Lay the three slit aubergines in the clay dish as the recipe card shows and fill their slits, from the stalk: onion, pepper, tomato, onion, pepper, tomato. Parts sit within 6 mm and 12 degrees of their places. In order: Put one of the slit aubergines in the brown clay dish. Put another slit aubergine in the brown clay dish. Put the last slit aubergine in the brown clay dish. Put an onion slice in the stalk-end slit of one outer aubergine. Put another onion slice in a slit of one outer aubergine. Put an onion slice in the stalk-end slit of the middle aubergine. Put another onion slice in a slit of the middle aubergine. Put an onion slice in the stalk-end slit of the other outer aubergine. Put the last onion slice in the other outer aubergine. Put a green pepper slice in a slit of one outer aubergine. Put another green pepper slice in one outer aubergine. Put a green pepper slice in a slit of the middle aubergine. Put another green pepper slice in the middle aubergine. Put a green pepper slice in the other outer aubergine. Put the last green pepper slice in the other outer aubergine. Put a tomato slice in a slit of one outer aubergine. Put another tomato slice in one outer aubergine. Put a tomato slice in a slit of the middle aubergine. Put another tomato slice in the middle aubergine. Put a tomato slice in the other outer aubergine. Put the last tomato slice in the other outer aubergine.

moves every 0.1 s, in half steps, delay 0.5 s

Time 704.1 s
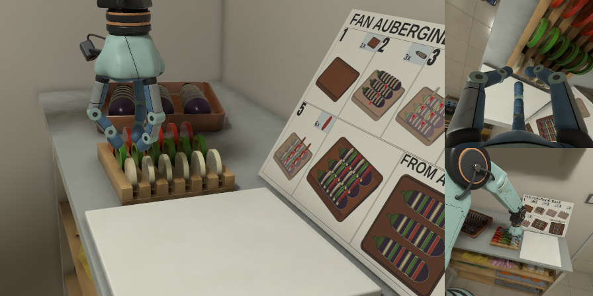C519 R472559441500600500593500537025t500479647i518510647m482510647e413434448

R500508500t500505500i495498500m505497500
R500504500t500505500i495498500m505497500
Rt500503500i495498500m505497500
Rt500499499i500499499m506496499
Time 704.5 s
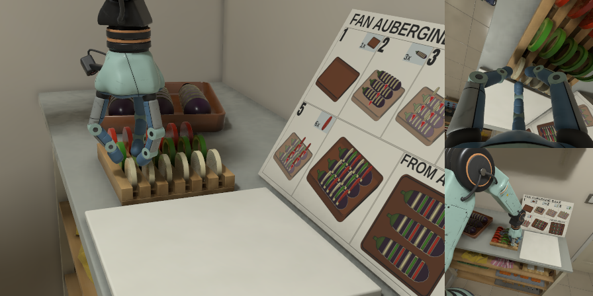C519 R472566441500600500593500537022t500481647i516509647m484510647e417437448

Rt500499499m506496499
Rm504497499
Rt500506499i495497498m505496497
Rt500509497i490494496m508494494
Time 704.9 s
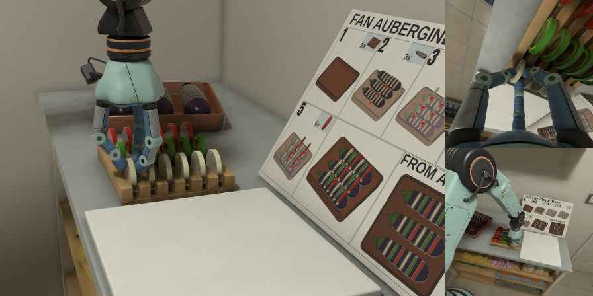C519 R472567441500600500593500537011t500486647i511508647m489507648e418438448

Rt500511495i488493494m511492492
Rt500510495
Ri492494495
R500490500m508493494
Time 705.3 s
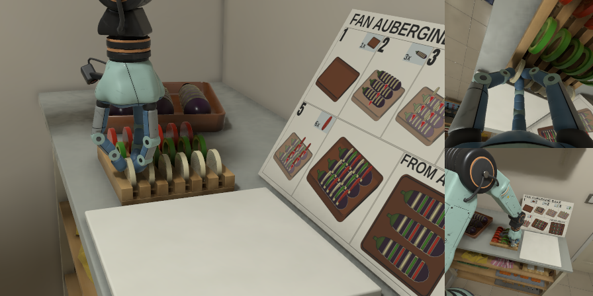C519 R472567441500600500593500537010t500484647i512507646m493506648e418438448

R500476500
R500454500
R500434502
R502428516500494500500
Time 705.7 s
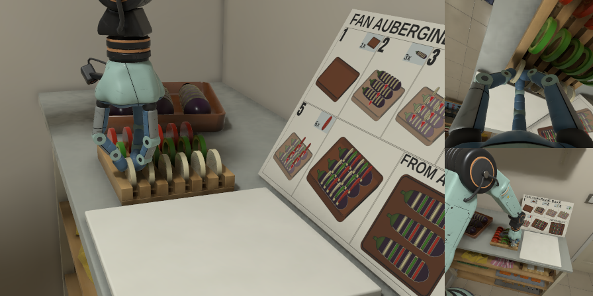C519 R472567441500600500593500537004t500486647i507505645m495505646e418438448

R504438536500488502500
R506460568498480502500
R510480594498472500500
R511494603498468500500
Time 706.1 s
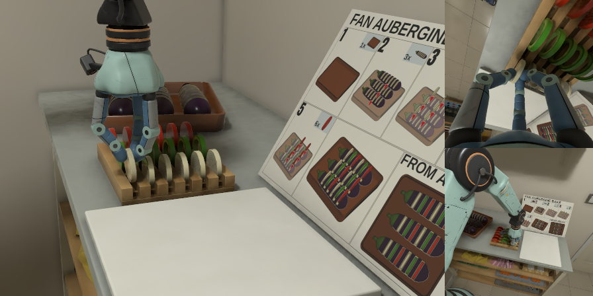C519 R472560442500600500593500537004t500486647i507505645m495505646e412433448

R511498605498468500500
R511500605498468500500
R509502608498468500500
R509500608498468500500
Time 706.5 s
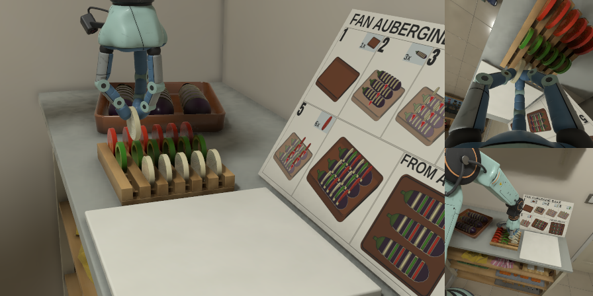C519 R473549452500600499588500548004t500486647i507505645m495505646e407430454

R511500605498468500500m507492494
R511500605498468500500
R509502606498468500500
R509502606500468498500i492494495m509493494
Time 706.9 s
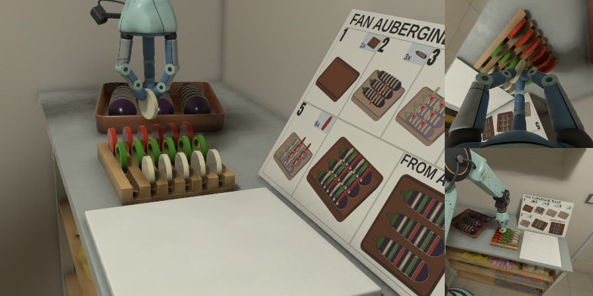C519 R475548475500600497573502568004t500486647i507505645m495505646e409433464

R511500605500468498500
R509500604498468498500
R509502606498468498500
R511502605500468498500
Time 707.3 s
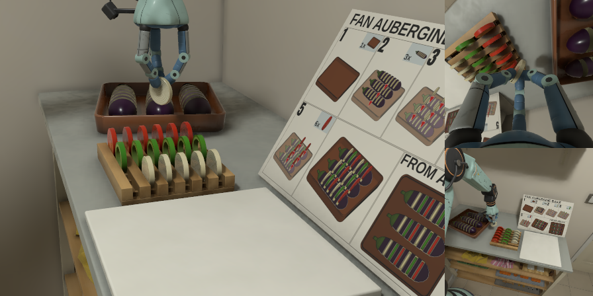C519 R478548498501600494555504583004t500486647i507505645m494505646e412438474

R511500603500468498500
R509500604500468498500
R509502606500468498500
R511502605500468498500
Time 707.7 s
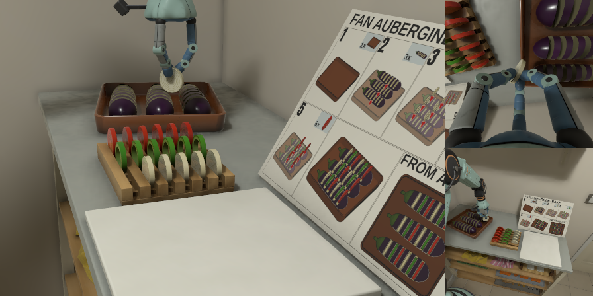C519 R480548522504600493533506594004t500486647i507505645m494505646e415446486

R510504599500468496500
R507516586500472496500
R506524566500478498500
R505522538500488498500
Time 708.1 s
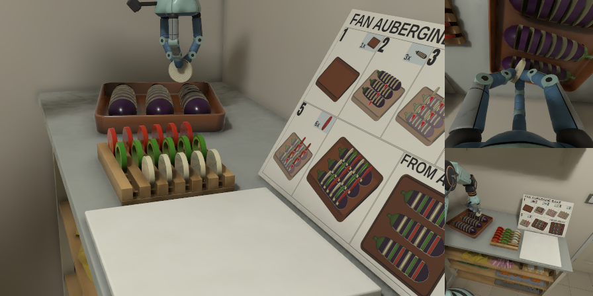C519 R482548545506600493509507599004t500486647i507505645m494505646e417458498

R502512514
hold
R502500498502500500500
hold
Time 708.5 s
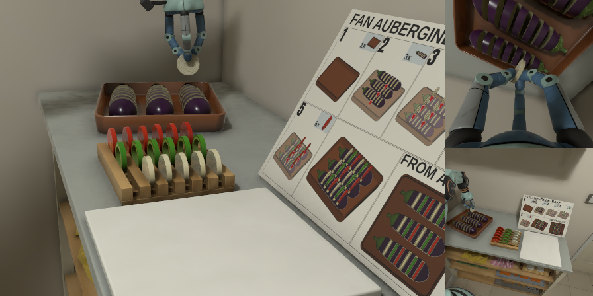C519 R484550565509599493487508599004t500486647i507505645m494505646e418475509

R500502500
hold
hold
hold
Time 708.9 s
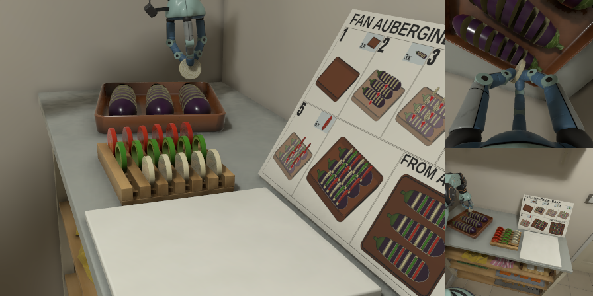C519 R484552568510599493484508598004t500486647i507505645m494505646e419477510

R500504502498498500500
R500510504498496500500
R500518502
R502522500
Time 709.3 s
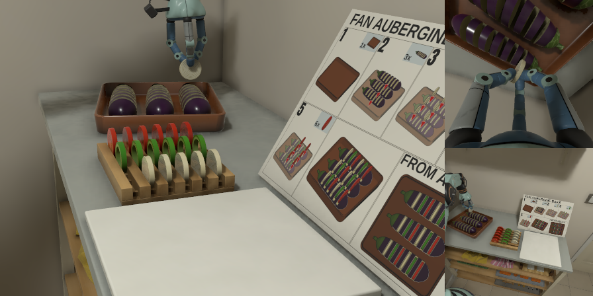C519 R484553568510599494484508598004t500486647i507505645m494505646e419477510

R500528500
R500530500
R500528500
R500522500t500507497i494496497m507494496
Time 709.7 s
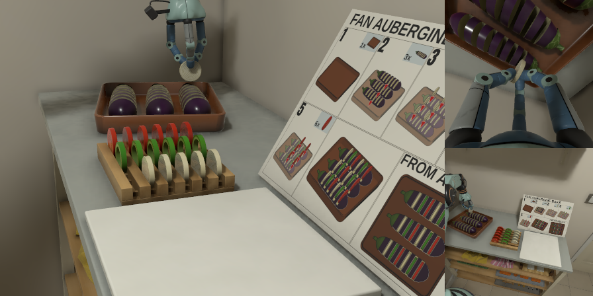C519 R484555569510599493482508598004t500486647i507505645m494505646e419479511

R500514502t500502499i498498499m502498499
R500508502t500499500i501500500m499501500
Rt500497500i503501500m497502500
Rt500495500i505502500m496502500
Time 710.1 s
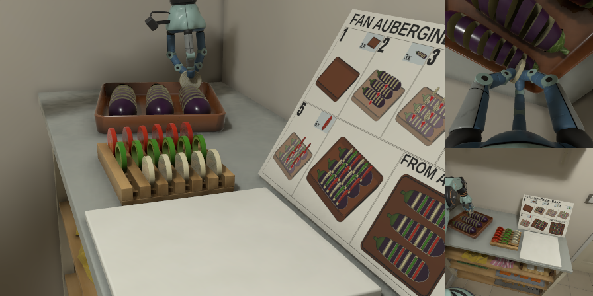C519 R484561569510599493482509598004t500486647i507505645m494505646e419482511

R500500500t500494499i508504500m490504500
Rt500496499i507503501
Rt500500499m494502500
Rt500502500
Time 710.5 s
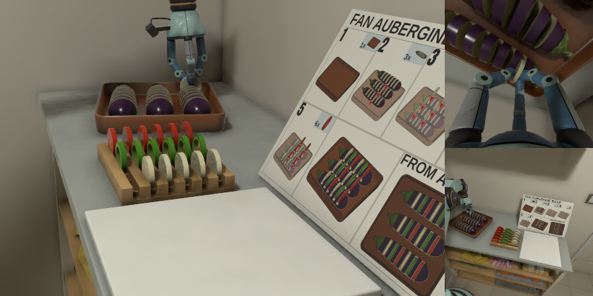C519 R484563569510599493482508598008t500484647i508506645m493506646e420483512

R500498500
R500482500
R500466498t500498500i502501500m498501500
R499462474500508500500
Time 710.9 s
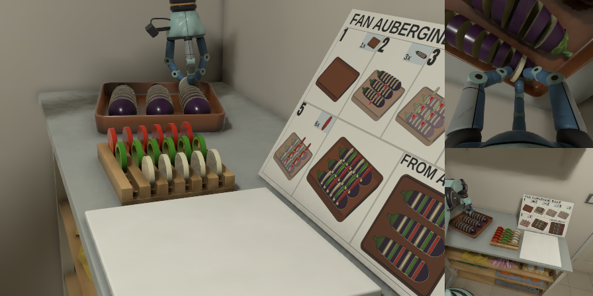C519 R484563569510599493482508598022t500479646i515509646m485510646e420483512

R497468442500518502500
R495478412500526502500
R495492396502532504500
R495498392502534504500
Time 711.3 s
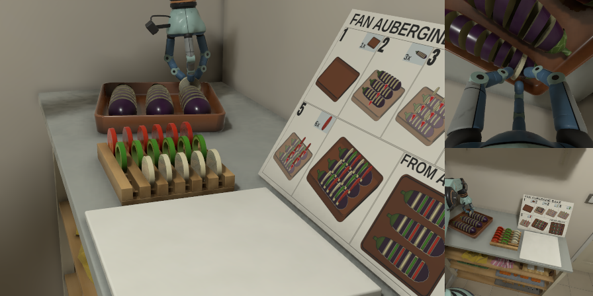C519 R484559569510599493482508598022t500481646i516510646m484510646e419481511

R496498390502534502500
R494498390500534502500
R494500388500536504500
R494500390502536504500
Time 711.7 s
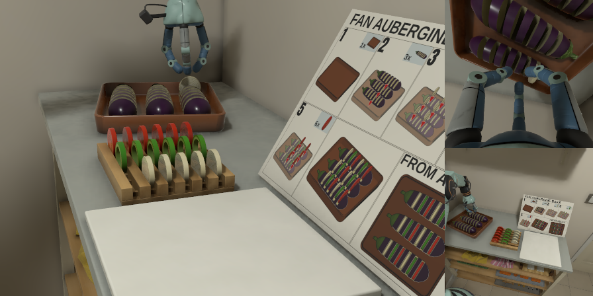C519 R483555551508599493500507600026t500479646i518510646m482511646e419463501

R496500390502534502500
R494498390502534502500
R494498388502536502500
R494500388502536502500
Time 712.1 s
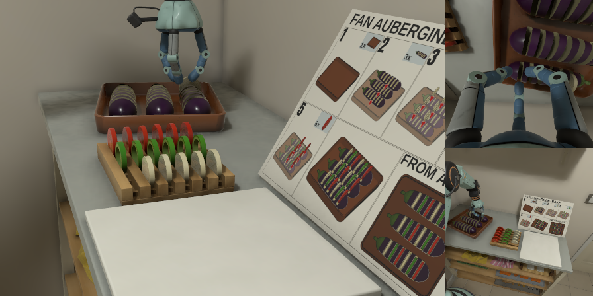C519 R482555527504600493526506596026t500479646i518510646m482511646e418451488

R494500390500534502500
R496498390502534500500
R494500390502534500500
R494500390502536500500
